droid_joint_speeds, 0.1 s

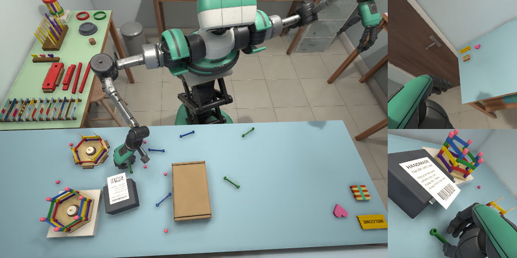R joints 94 99 -96 113 49 -86 104, 389 -564 39, -1 0 -100, 10 -100 0, 17, tips 15 31 124, 21 62 125, 5 62 125, -12 63 121, -27 66 110. L joints 111 93 -45 105 96 -106 13, 359 458 400, 1 0 -100, -100 0 -1, 96, tips 15 12 123, 21 -106 124, 4 -106 125, -13 -107 122, -28 -104 102. Torso joints 193. Base. Camera 768 -404 912, -44 19 -88, 37 93 1

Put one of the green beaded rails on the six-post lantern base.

[-0.08, -0.03, -0.06, -0.03, -0.04, 0.10, 0.08, 0.83, 0.000, 0.000, 0.000, 0.000, 0.000, 0.000, 0.000, 0.000, 0.000, 0.000, 0.000, 0.000, 0.000, 0.000, 0.000, 0.00, 0.00, 0.00, 0.00, 0.00, 0.00, 0.00, 0.00, 0.000, 0.000, 0.000, 0.000, 0.000, 0.000, 0.000, 0.000, 0.000, 0.000, 0.000, 0.000, 0.000, 0.000, 0.000, 0.000, 0.000, 0.000, 0.00]
